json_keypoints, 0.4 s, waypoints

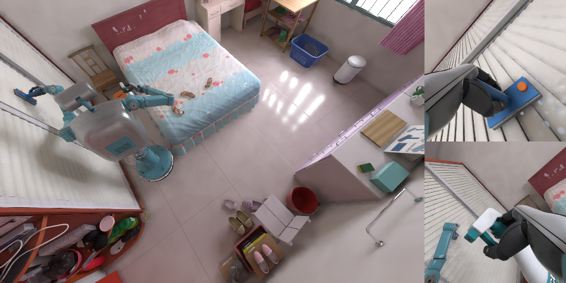R 430 -203 1009, 4 100 1, 100 -4 8, 33, tips 14 21 124, 19 74 125, 4 63 124. L 678 440 1141, -6 100 0, -100 -6 0, 21, tips 15 -26 124, 21 -62 125, 4 -62 125. Base. Camera -921 -380 2123, 36 -19 -91, -54 -84 -4
{"right": {"points": [425.3, -322.6, 1007.7, 403.9, -201.6, 1006.8, 456.4, -203.8, 1011.0], "thumb": [13.7, 20.7, 123.6], "index": [19.5, 73.7, 125.3], "middle": [4.1, 63.1, 124.2]}, "left": {"points": [685.2, 320.4, 1141.0, 657.5, 439.0, 1141.1, 698.6, 441.4, 1141.2], "thumb": [15.3, -25.9, 123.9], "index": [21.5, -62.2, 124.8], "middle": [4.4, -61.9, 124.7]}, "base": [0.0, 0.0, 0.000]}

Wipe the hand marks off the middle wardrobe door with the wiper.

{"right": {"points": [422.4, -321.2, 1011.2, 409.8, -200.4, 1009.6, 447.8, -202.4, 1013.0], "thumb": [15.5, 28.4, 122.7], "index": [20.1, 68.4, 124.9], "middle": [4.4, 60.9, 123.4]}, "left": {"points": [621.4, 324.8, 1126.2, 603.4, 444.2, 1127.0, 629.8, 445.2, 1126.9], "thumb": [18.0, -59.2, 110.9], "index": [20.2, -45.3, 117.8], "middle": [5.0, -49.0, 118.8]}, "base": [0.0, -0.1, -0.001]}
